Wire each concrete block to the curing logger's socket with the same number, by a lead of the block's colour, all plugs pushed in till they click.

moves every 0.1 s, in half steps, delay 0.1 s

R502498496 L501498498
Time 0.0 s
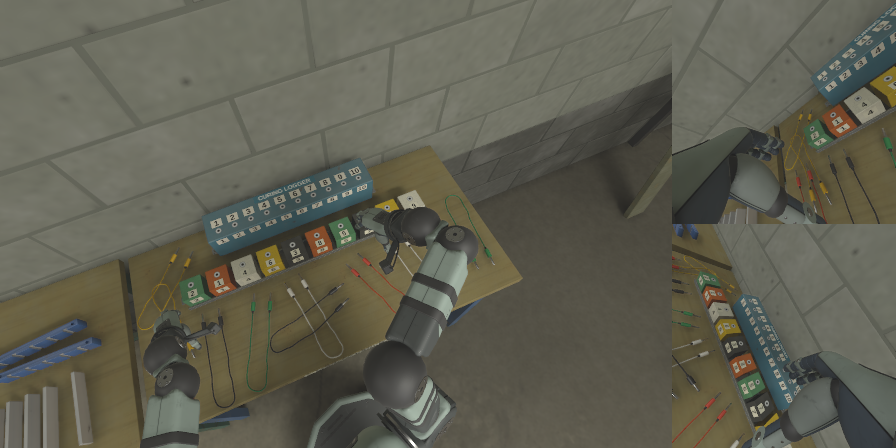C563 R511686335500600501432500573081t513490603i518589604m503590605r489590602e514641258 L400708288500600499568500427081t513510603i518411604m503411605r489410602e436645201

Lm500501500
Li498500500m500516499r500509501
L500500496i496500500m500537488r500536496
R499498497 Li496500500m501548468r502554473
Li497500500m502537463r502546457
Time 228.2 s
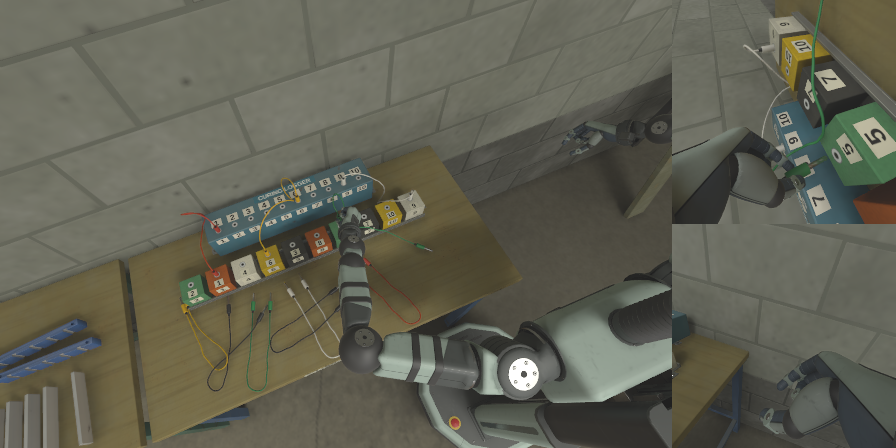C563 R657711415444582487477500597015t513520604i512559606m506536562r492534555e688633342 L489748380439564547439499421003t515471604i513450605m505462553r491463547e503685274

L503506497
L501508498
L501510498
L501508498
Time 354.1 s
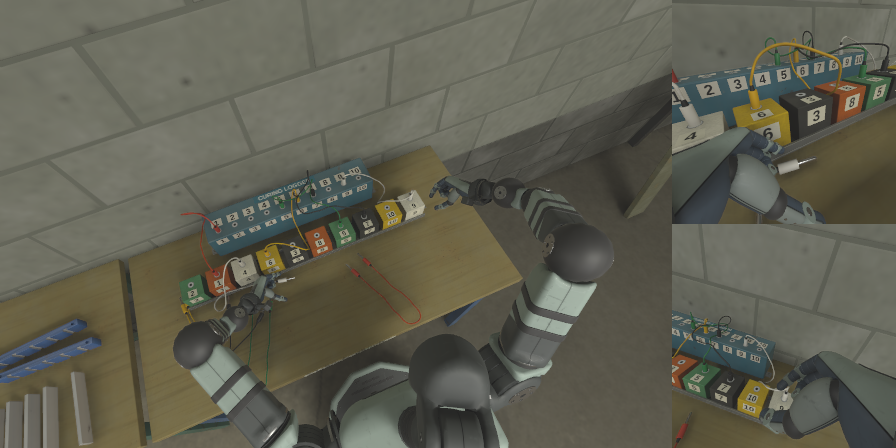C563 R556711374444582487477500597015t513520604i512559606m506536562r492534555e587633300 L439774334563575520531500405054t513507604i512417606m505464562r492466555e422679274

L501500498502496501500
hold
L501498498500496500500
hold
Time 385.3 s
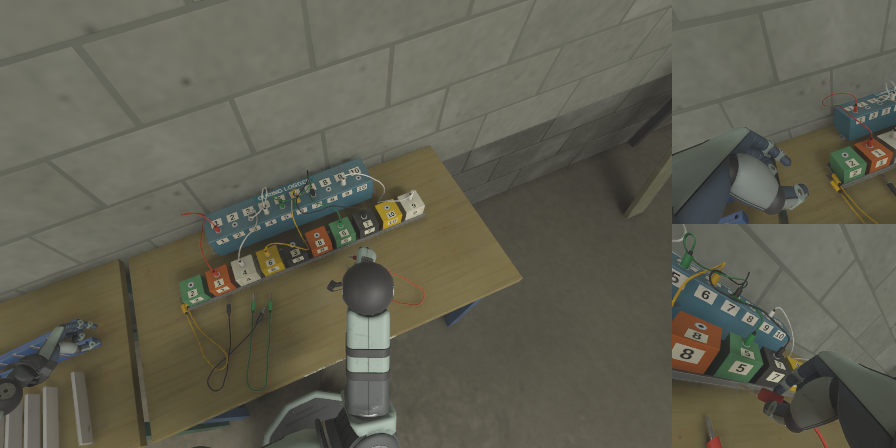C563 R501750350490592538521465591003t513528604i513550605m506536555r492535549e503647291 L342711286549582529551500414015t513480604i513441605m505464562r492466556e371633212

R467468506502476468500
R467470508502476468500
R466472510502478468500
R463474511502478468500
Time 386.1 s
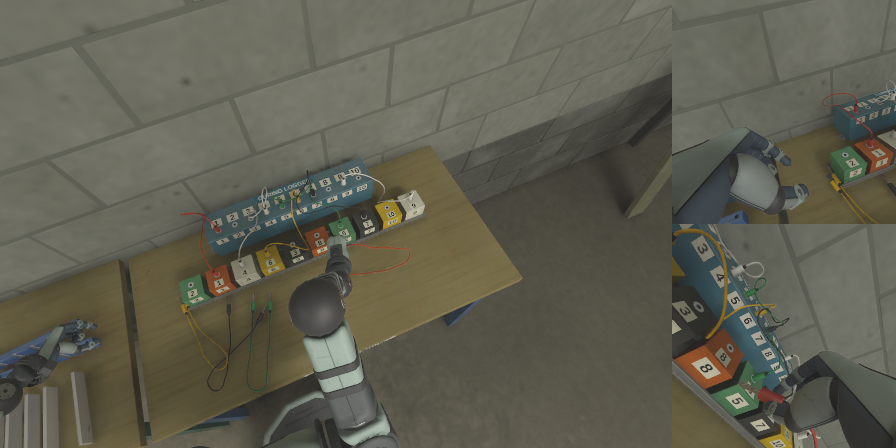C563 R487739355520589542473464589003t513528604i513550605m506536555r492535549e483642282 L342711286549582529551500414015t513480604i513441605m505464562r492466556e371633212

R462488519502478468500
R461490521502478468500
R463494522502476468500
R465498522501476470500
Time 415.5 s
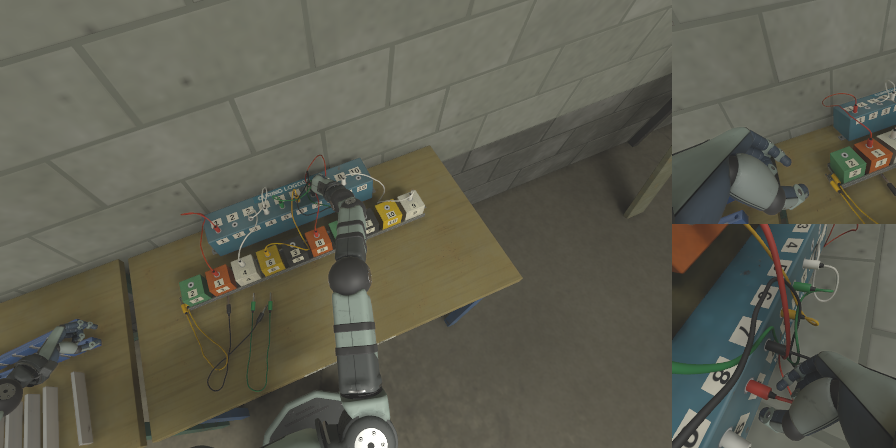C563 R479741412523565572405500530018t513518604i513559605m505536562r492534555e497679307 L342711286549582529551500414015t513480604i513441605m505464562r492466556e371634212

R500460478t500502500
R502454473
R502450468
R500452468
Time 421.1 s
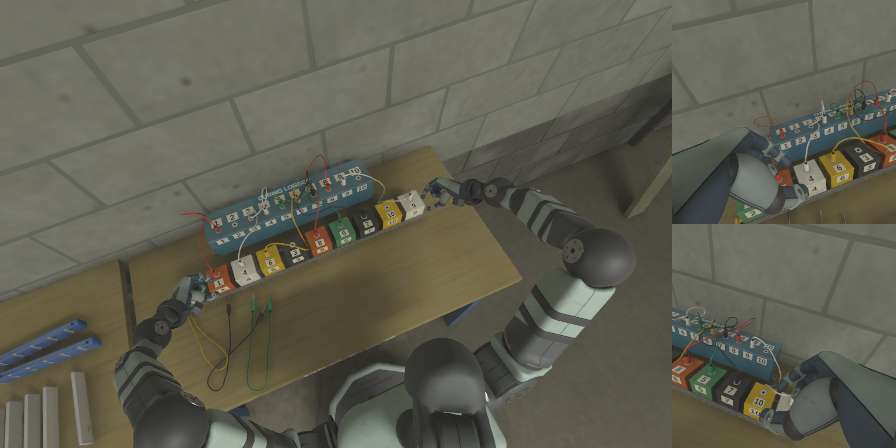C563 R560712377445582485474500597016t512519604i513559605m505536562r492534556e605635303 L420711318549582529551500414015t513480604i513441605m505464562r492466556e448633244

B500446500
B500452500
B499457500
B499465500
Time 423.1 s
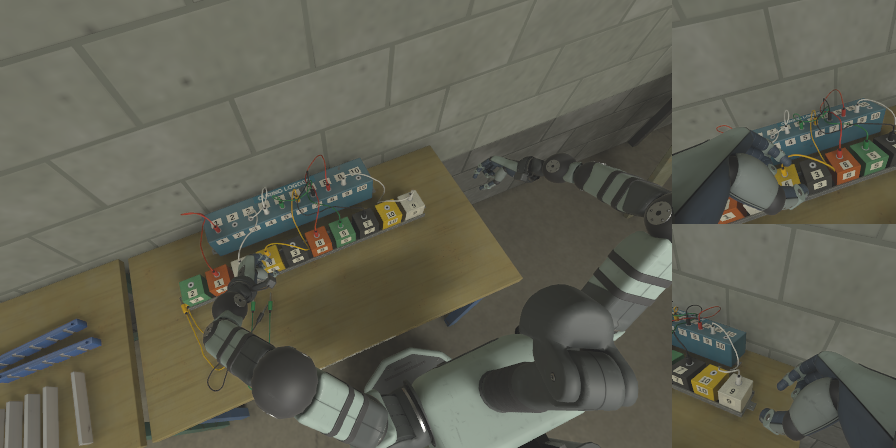C563 R589712389445582485474500597016t512519604i513559605m505536562r492534556e633635314 L444715326547581534557500418015t513480604i513441605m505464562r492466556e473635254

L452570444503478497500
L453574446503476497500
L454574449503476497500
L458574450503476497500
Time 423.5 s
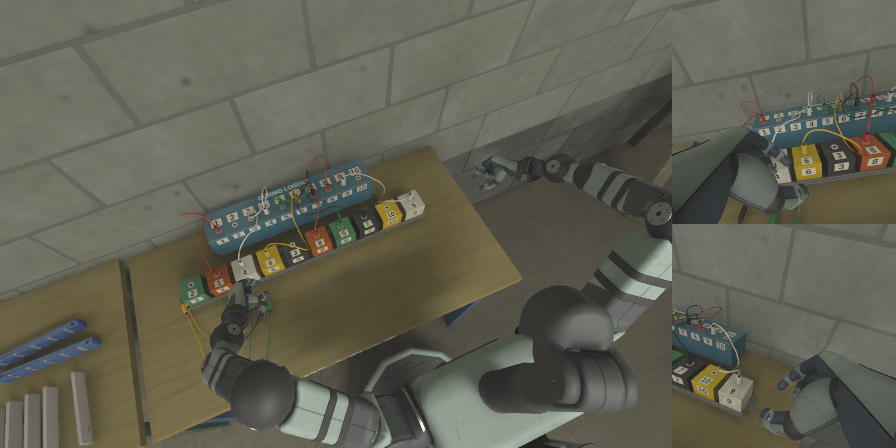C563 R588711389445582485474500597016t512519604i513559605m505536562r492534556e633635314 L434730314543579543570500429015t513480604i513441605m505464562r492466556e463642250

L458576450505476498500
L460578451505476498500
L461582454503478497500
L465584460503478497500
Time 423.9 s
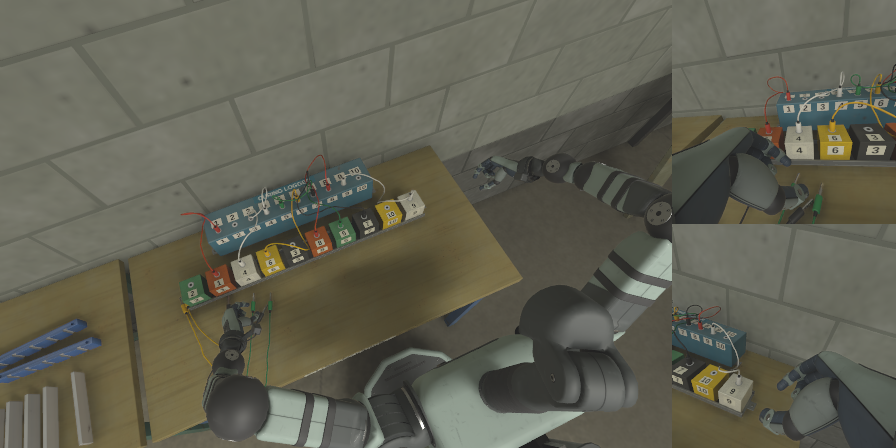C563 R588711389445582485474500597016t512519604i513559605m505536562r492534556e633635314 L424746304536577552581501442015t513480604i513441605m505464562r492466556e451654246

L471584466503476497500
L476580473503476497500
L485564483503480497500
L494546493503484499500
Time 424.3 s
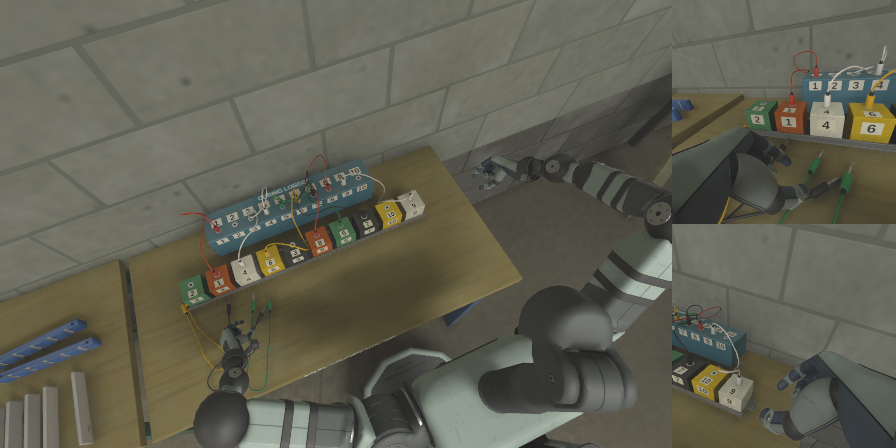C563 R588711389445582485474500597016t512519604i513559605m505536562r492534556e633635314 L418765298528575560591500458015t513480604i513441605m505464562r492466556e443669241

L500524500502490501500
L503508499500496500500
hold
hold
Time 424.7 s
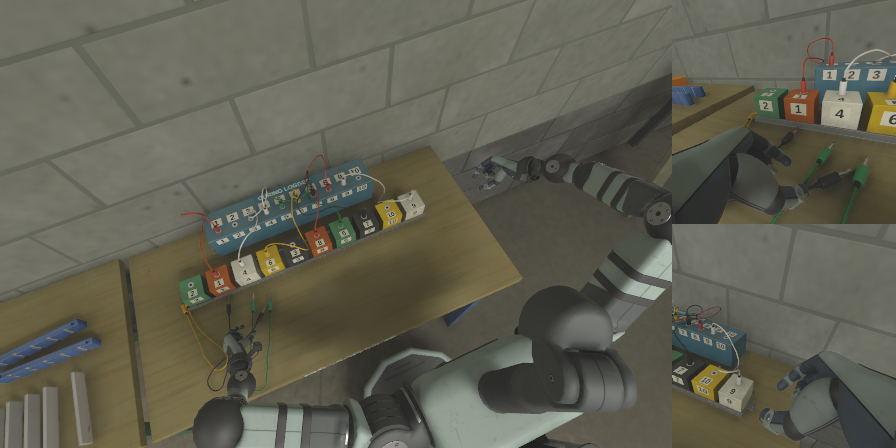C563 R588711389445582485474500597016t512519604i513559605m505536562r492534556e633635314 L417769298526574562592500462015t513480604i513441605m505464562r492466556e442672240

hold
hold
L504498502
hold
L504498502
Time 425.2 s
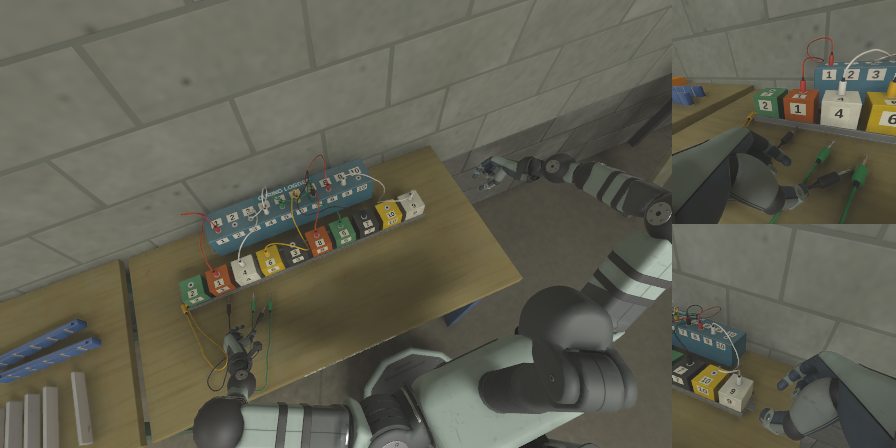C563 R588711389445582485474500597016t512519604i513559605m505536562r492534556e633635314 L418769298526574562592500462015t513480604i513441605m505464562r492466556e442672241

hold
hold
L501498498
L506500507t500497500i500504500
L515506526500502500500i500503500
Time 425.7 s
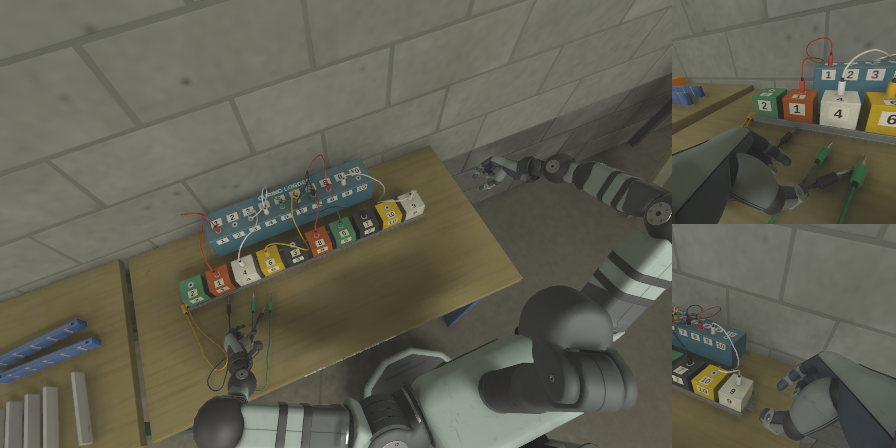C563 R588711389445582485474500597016t512519604i513559605m505536562r492534556e633635314 L418769299526574562592500462015t513480604i513441605m505464562r492466556e442672241

L522514537500504500500t501492498i501508498m500500499r500500499
L521522539500504500500t500498500i500502500m500499500r501500500
L516526530500504500500t500498499i500503499r500500499
L513530521500506500500t500495499i500506499m500500498r500500498
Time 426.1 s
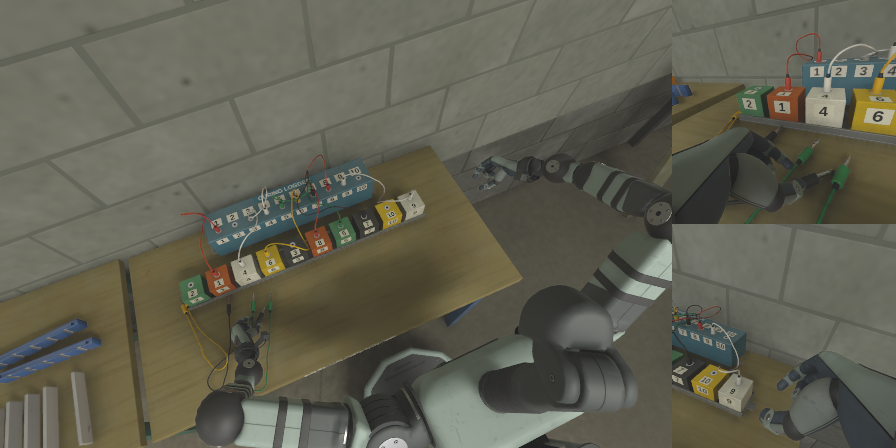C563 R588712389445582485474500597016t512519604i513559605m505536562r492534556e633635314 L422774307528574561591500458008t513475604i513446605m505463562r492466555e440676244

L508528512t499501501i499500501m500500501r499500500
L504522506500504500500t500498500i500502500m500501500
L503514503t500503501i500496501m500500501
Li500498500r500500501
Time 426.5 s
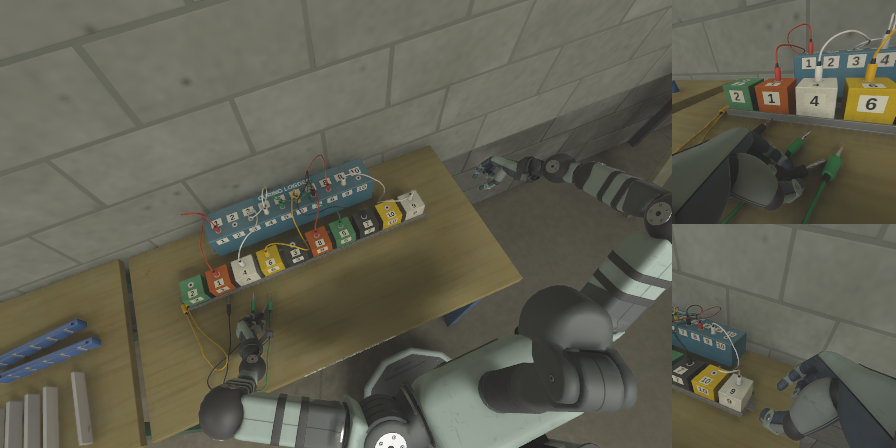C563 R588711389445582485474500597016t512519604i513559605m505536562r492534556e633635314 L423778309530574560590500456005t514474604i513448605m506464562r491466555e439681246

Lt499502501i500497501
Lt498503501i499497501
Li499496501
Lt499498500i500501500
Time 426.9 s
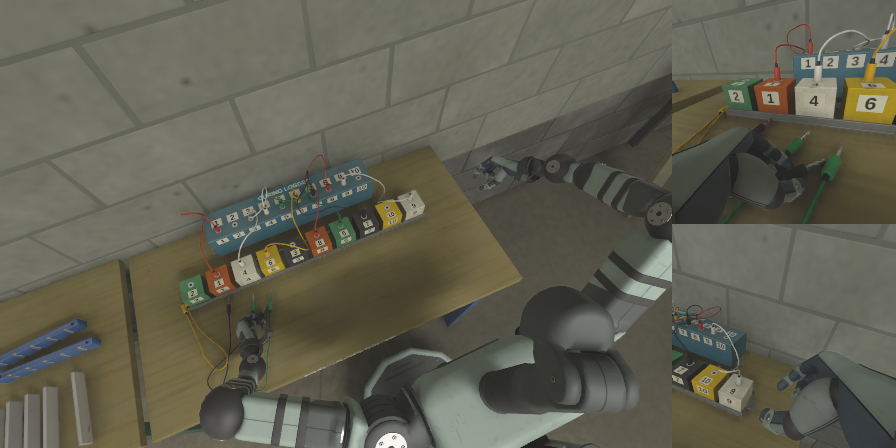C563 R588711389445582485474500597016t512519604i513559605m505536562r492534556e633635314 L423778309530574560590500456006t514474604i513447605m506463562r491466556e439681246

L501506498t499496500i500504500
Lt499495500
L503504497i500505500
L503504497t499496499i500503499
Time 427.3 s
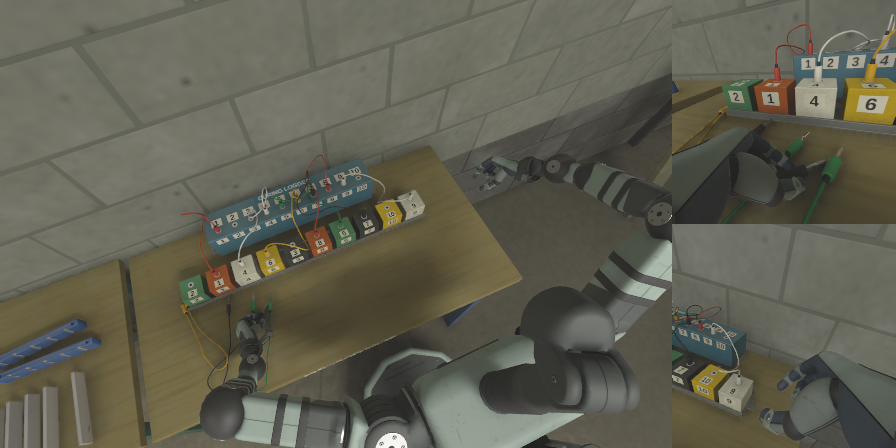C563 R588711389445582485474500597016t512519604i513559605m505536562r492534556e633635314 L423778309529574560590500456004t514473605i513449606m506463562r491466556e439681246

L503504497t499491497i501509497m500500498r500500498
Lt500485494i502514494m500500497
Lr500500497
Lt501485494i503515494m500500497
Lt500485495m500500497r500500498
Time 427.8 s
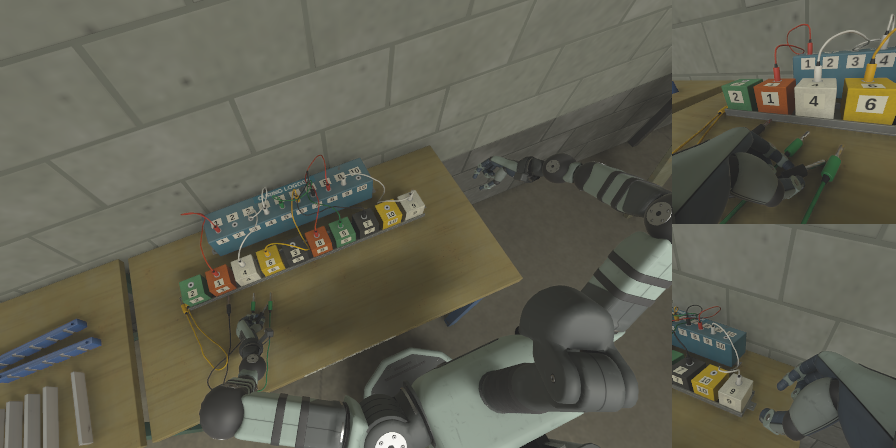C563 R588711389445582485474500597016t512519604i513559605m505536562r492534556e633635314 L423778309530574560590500456002t514471604i513450605m506463560r491466553e439681246

Lr500500498
L503502497500500500500
Lm500500497r500500498
hold
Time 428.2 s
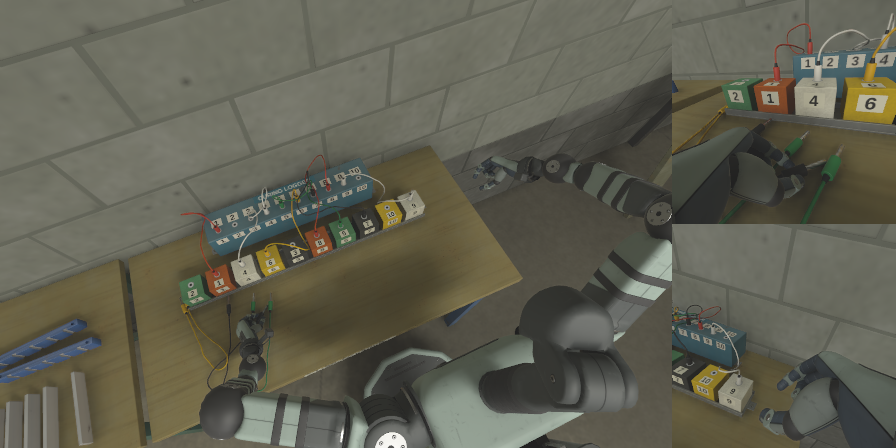C563 R588711389445582485474500597016t512519604i513559605m505536562r492534556e633635314 L423778309530574561590500456001t514471604i514450605m506463556r491466551e439681246

Lr500499498
L502496496t501481492i503521491m500499498r500499498
L502484496t501479492i503522490
L503468499499502502500t501482493i503519492r500499498
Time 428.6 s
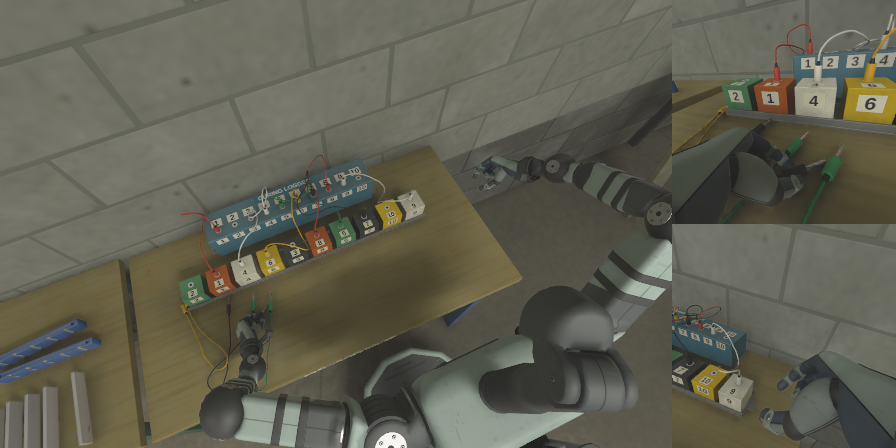C563 R588711389445582485474500597016t512519604i513559605m505536562r492534556e633635314 L423778309530574560590500456002t514471604i513450605m506463554r491465549e440680246

L503452499t500488496i502513495m500500499
L502438496502504505500t501490497i502510497
L500426494503508510500r500499499
L497414492500514515500
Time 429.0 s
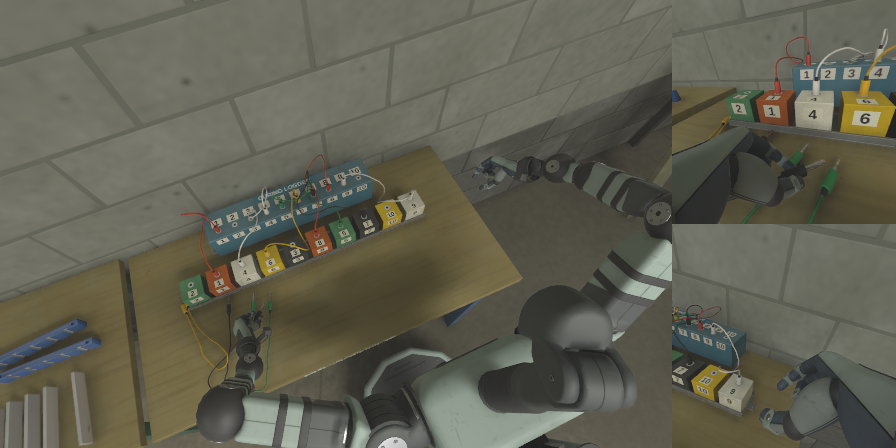C563 R588711389445582485474500597016t512519604i513559605m505536562r492534556e633635314 L423768308529575560589502454003t514471604i513450605m506462553r491464547e443669245

L495404491501520520500
L494404489502524522500
L493408486502526522500
L490414483501526520500e534450497
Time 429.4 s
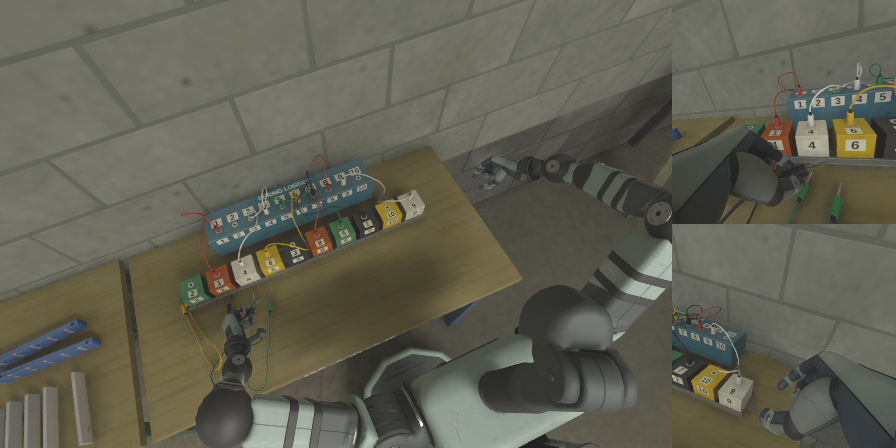C563 R588711389445582485474500597016t512519604i513559605m505536562r492534556e633635314 L421746306526579556578516440003t514471604i514450605m506462553r491464547e450655243

L488418482501524518500e533456509
L489426485501524518500e529466518
L489430485499524517500e524474521
L487432484500524515500e519478506
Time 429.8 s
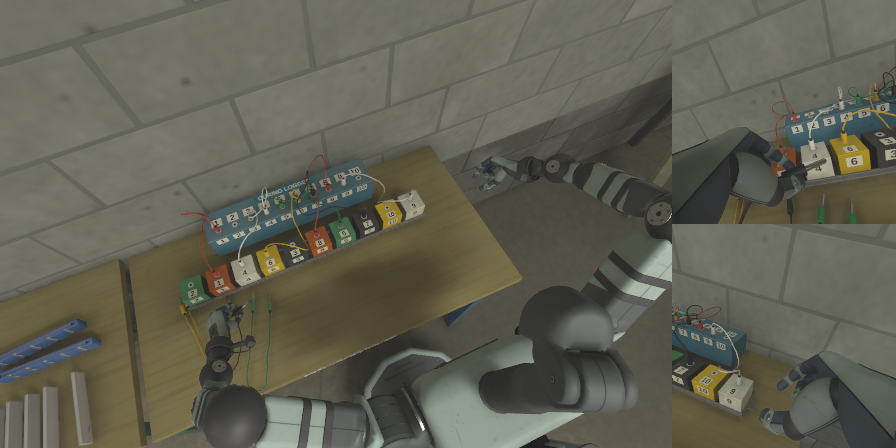C563 R588711389445582485474500597016t512519604i513559605m505536562r492534556e633635314 L419731303526582552565525428003t514471604i514450605m506462553r491464547e457647246

L488432482500524515500
L487432479500524515500
L487432479500526515500
L487434479500526515500
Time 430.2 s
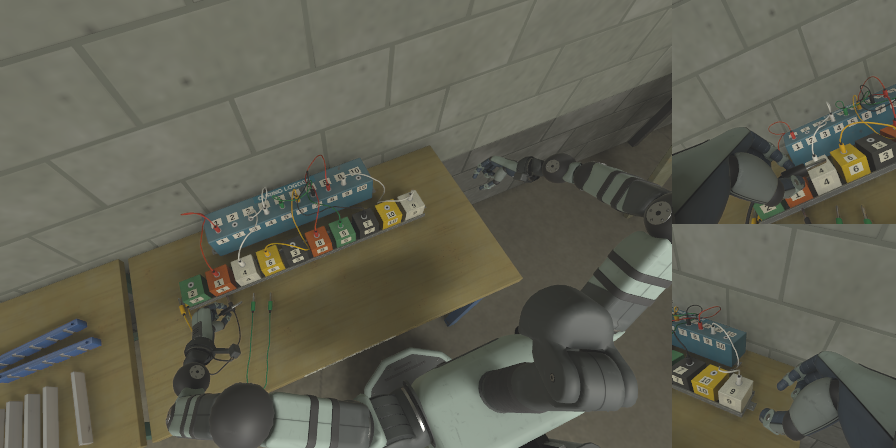C563 R588711389445582485474500597016t512519604i513559605m505536562r492534556e633635314 L415716299525585546546532417003t514471604i514450605m506462553r491464547e459643242

L484434481500526515500
L484434481501528513500
L486434481501528513500e486516460
L486434481501528513500
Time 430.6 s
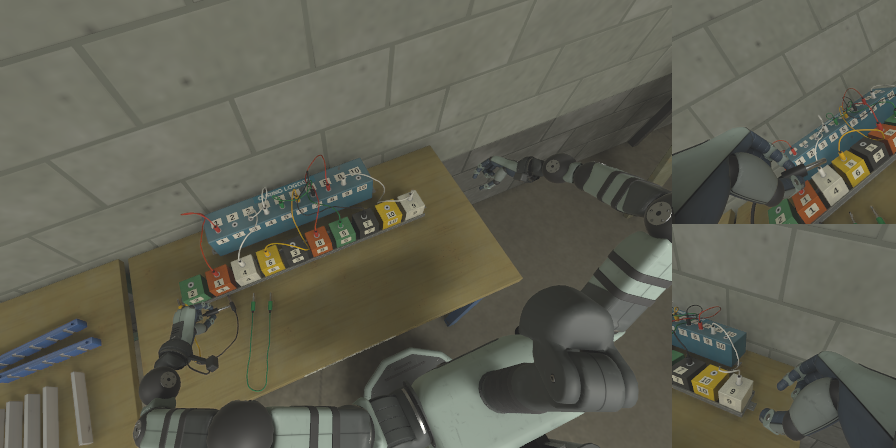C563 R588711389445582485474500597016t512519604i513559605m505536562r492534556e633635314 L412704296525587542528535410003t514471604i514450605m506462553r491464547e458645235

L487432479501528513500
L487432479502528512500
L488432482502530512500
L490438483502528512500e455574467
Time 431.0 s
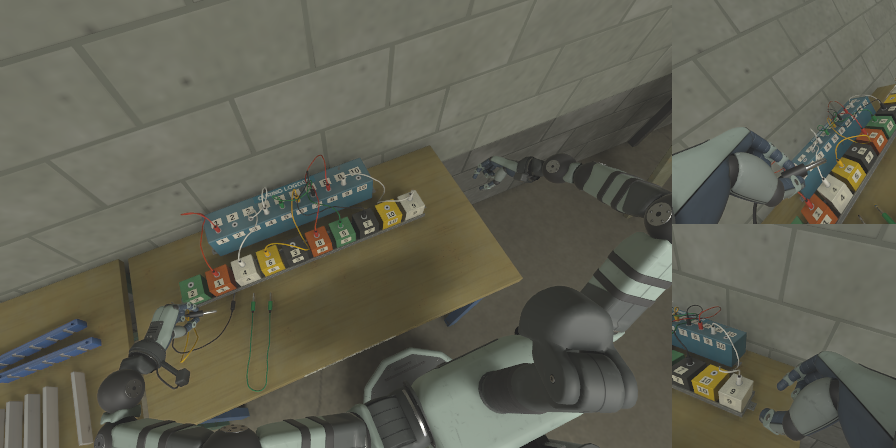C563 R588711389445582485474500597016t512519604i513559605m505536562r492534556e633635314 L409690292526589537505537407003t514471604i514450605m506462553r491464547e451654227

L492444484502524512500e462572476
L497444486502522512500t502487496i502514495e471558490
L505440487502524512500t502484494i502516493e481540505
L517432490502530512500t502490497i501511496e487520516
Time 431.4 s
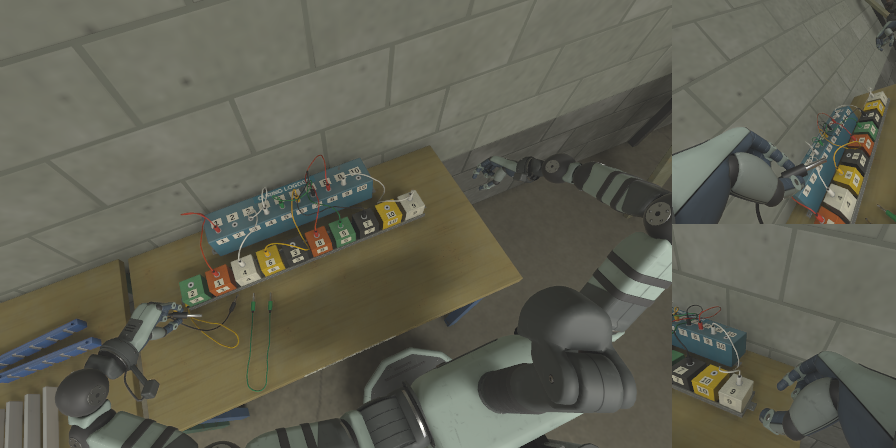C563 R588711389445582485474500597016t512519604i513559605m505536562r492534556e633635314 L407678290525591534485538409003t514471605i514450605m506462553r491464547e445666224

L529430492503534510500e493504523
L540436497504534510500t501489497i502510497e501490520
L547446502504530510500t500489497e503486519
L535468504501520507500
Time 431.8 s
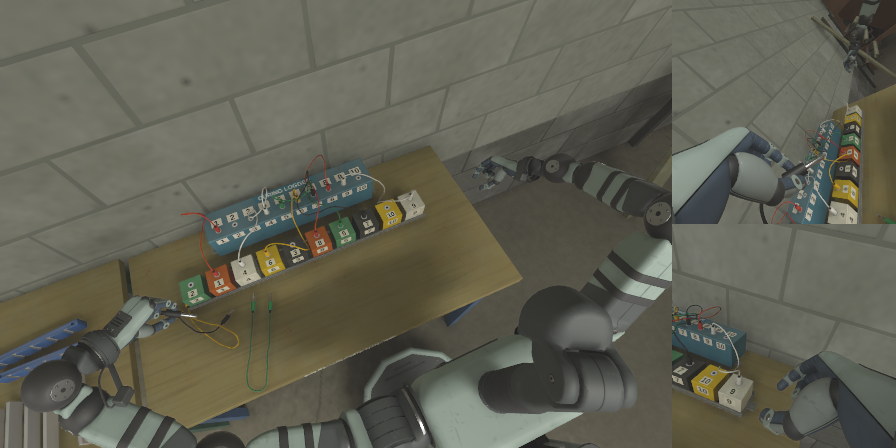C563 R588711389445582485474500597016t512519604i513559605m505536562r492534556e633635314 L414664289526592529460538417003t515472605i514450605m506462553r491464547e445666228

L517488501
hold
hold
L503498499
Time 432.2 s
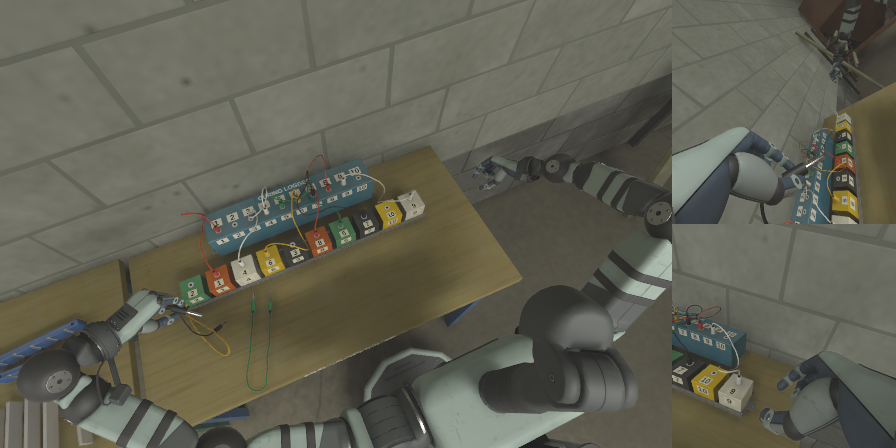C563 R588711389445582485474500597016t512519604i513559605m505536562r492534556e633635314 L416662289526592528456537418003t515472605i514450605m506462553r491464547e445665229

hold
hold
hold
hold
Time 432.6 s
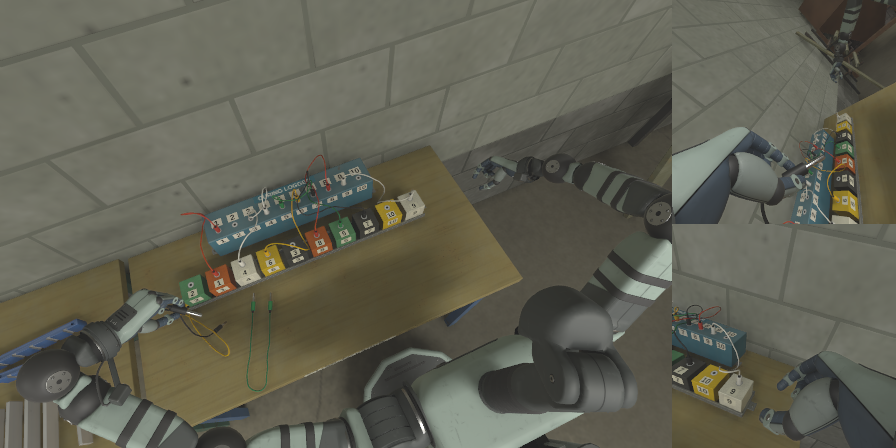C563 R588711389445582485474500597016t512519604i513559605m505536562r492534556e633635314 L416662289526592528456537418003t515472605i514450605m506462553r491464547e445665229

hold
hold
hold
hold
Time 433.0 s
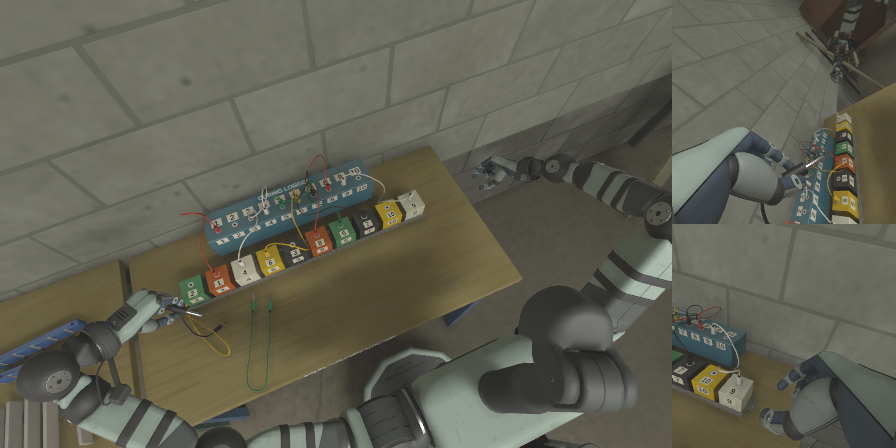C563 R588711389445582485474500597016t512519604i513559605m505536562r492534556e633635314 L416662289526592528456537418003t515472605i514450605m506462553r491464547e445665229

R503494499 L503494497
R503484499e499486502 L503482497e499486502
R503470499e498470504 L503468499t499489496e500468500
R503456499e499458502 L503454499e499456502
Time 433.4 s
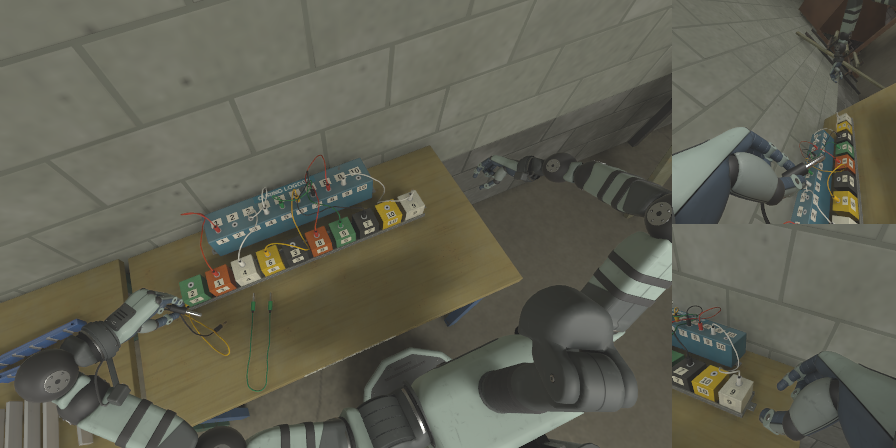C563 R588708389445582485474500597016t512519604i513559605m505536562r492534556e633632314 L416659289526592528456537418003t515472605i514450606m506462553r491464547e445662229

R503446497e499454497 L503446497e502454505
R503446497e499456497 L505446498e501454507
R503454499e499458502 L504452500e500456504
R503460499e500460504 L503458499e499458502
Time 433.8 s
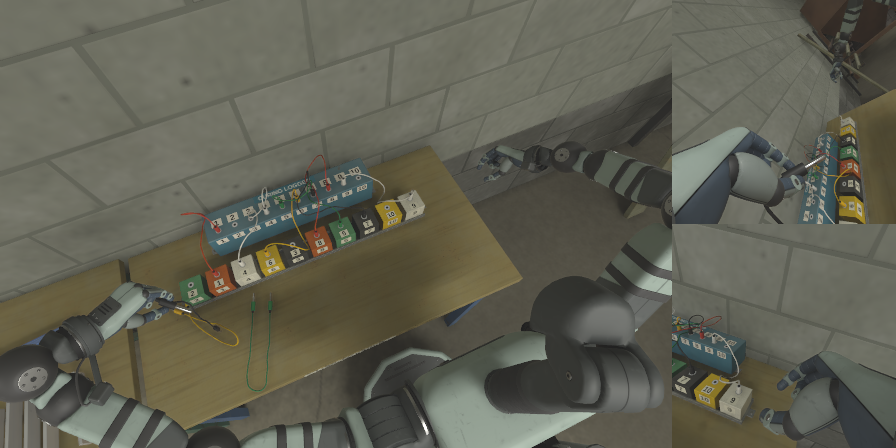C563 R588698389445582486474500597016t512519604i513559605m505536562r492534556e633622313 L416649289526592528456537418003t514471604i514450606m506462553r491464547e445652230

R503458499e498458504 L503456499e499458502
R503456499e499458502 L503454497e499458502
R503456499e499458502 L503454497e500458500
R503458497e498460504 L503458497e500460500
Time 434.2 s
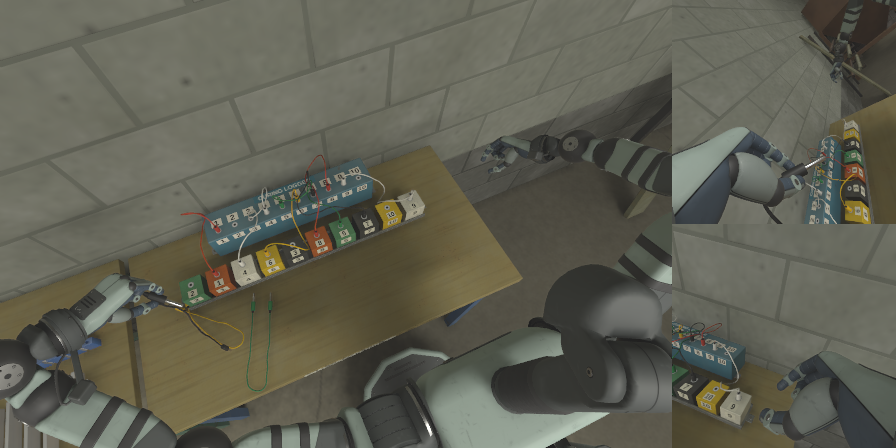C563 R588689389445582485474500597016t512519604i513559605m505536562r492534556e633613313 L416640289526592528456537418003t514471604i514450606m506462553r491464547e445643230

R503460497e498460504 L504460500e500460500
R503468499e501464509 L504468500e497464497
R503484499e500476511 L503482499e497476497
hold
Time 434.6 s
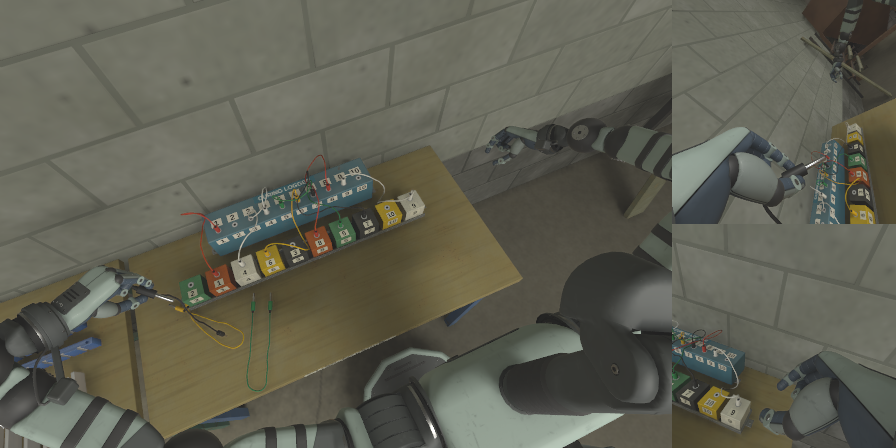C563 R588682389445582485474500597016t512519604i513559605m505536562r492534556e633606314 L416633289526592528456537418003t514471604i514450606m506462553r491464547e445636229

R503500499 L503498497
hold
L505496498
hold
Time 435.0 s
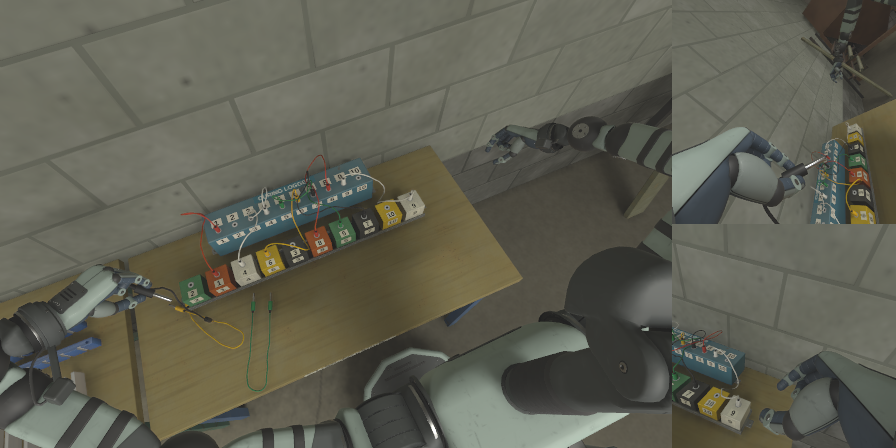C563 R588682389445582485474500597016t512519604i513559605m505536562r492534556e633606314 L416633289526592528456537418003t514471604i514450606m506462553r491464547e445636229

hold
hold
hold
hold
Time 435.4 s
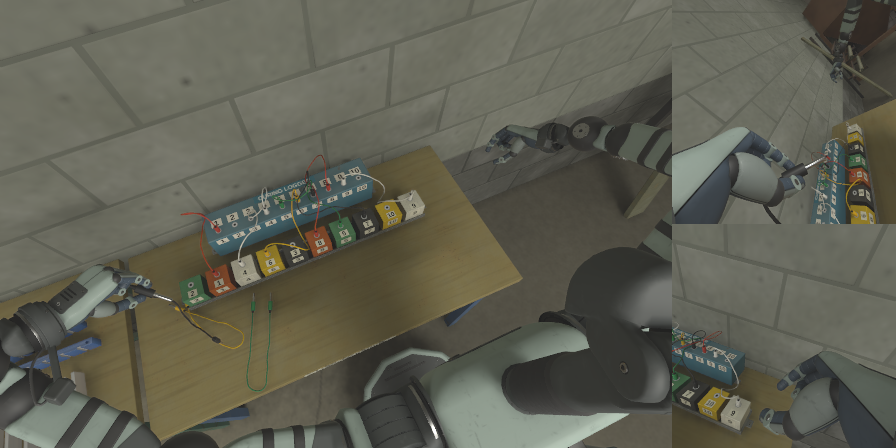C563 R588682389445582485474500597016t512519604i513559605m505536562r492534556e633606314 L416633289526592528456537418003t514471604i514450606m506462553r491464547e445636229

hold
hold
hold
hold
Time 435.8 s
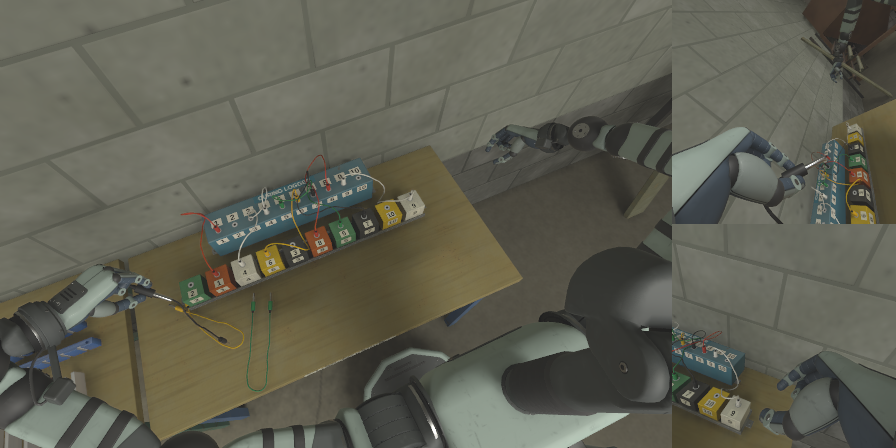C563 R588682389445582485474500597016t512519604i513559605m505536562r492534556e633606314 L416633289526592528456537418003t514471604i514450606m506462553r491464547e445636229

hold
hold
hold
hold
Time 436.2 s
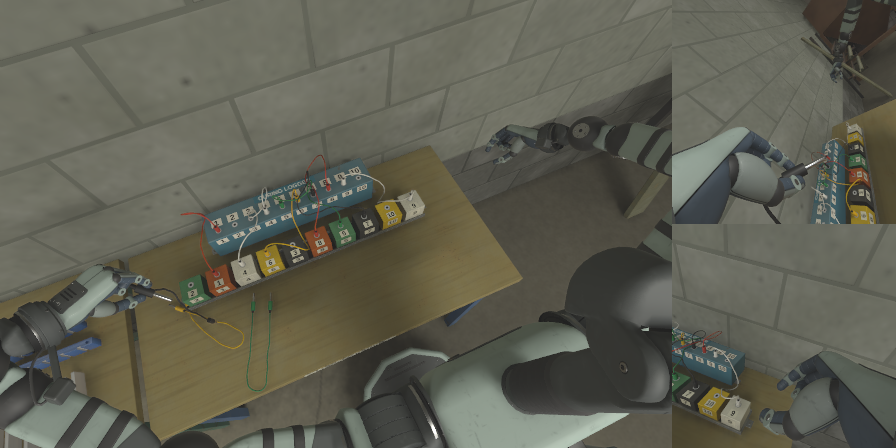C563 R588682389445582485474500597016t512519604i513559605m505536562r492534556e633606314 L416633289526592528456537418003t514471604i514450606m506462553r491464547e445636229

Lt501490497i501511496
hold
hold
hold
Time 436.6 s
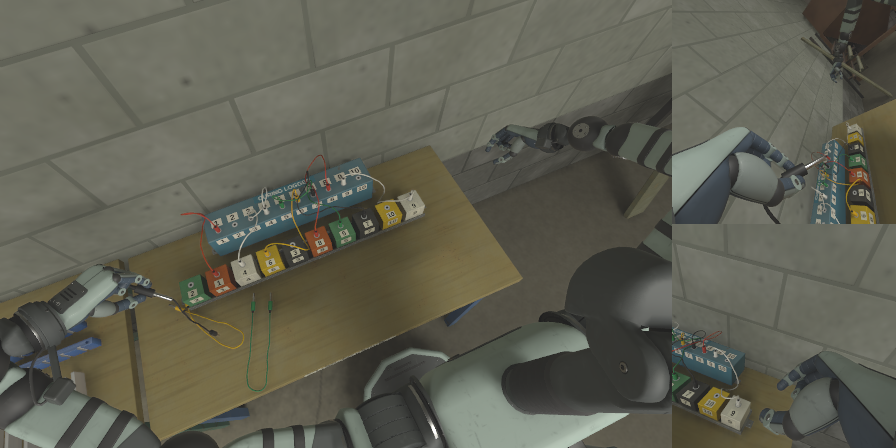C563 R588682389445582485474500597016t512519604i513559605m505536562r492534556e633606314 L416633289526592528456537418003t515472605i513450605m506462552r491464547e445636229

hold
hold
hold
hold
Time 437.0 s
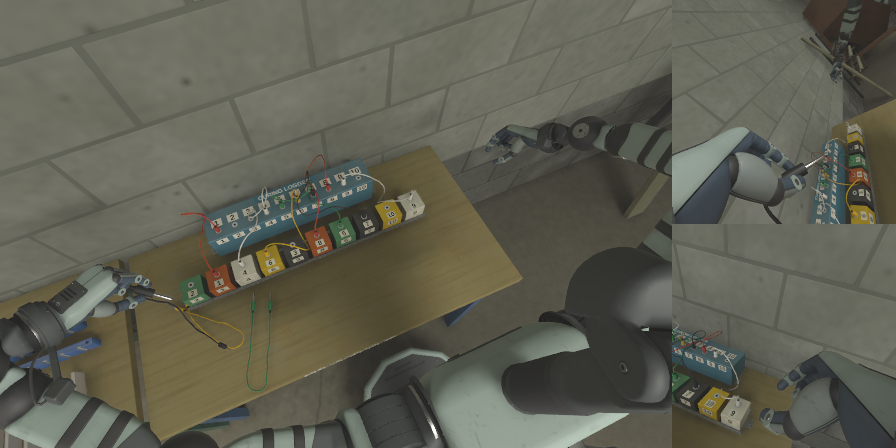C563 R588682389445582485474500597016t512519604i513559605m505536562r492534556e633606314 L416633289526592528456537418003t515472605i513450605m506462552r491464547e445636229

hold
hold
hold
hold
